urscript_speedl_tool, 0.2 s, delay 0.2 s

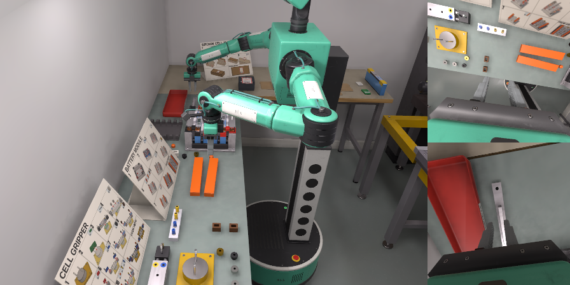R -132 945 2099, 1 100 1, 100 -1 -1, 23. L -2 700 1028, 0 100 0, 2 0 100, 41. Base. Camera 1056, 1 55 84, 100 -1 0

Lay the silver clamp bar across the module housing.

speedl(in_tool([0.002, 0.014, 0.093, -0.01, 0.00, 0.07]), a=5) # right
rq_move(202) # right
speedl(in_tool([0.000, 0.000, 0.000, 0.00, 0.00, 0.00]), a=5) # left
rq_move(160) # left
set_base([0.000, 0.000, 0.00])
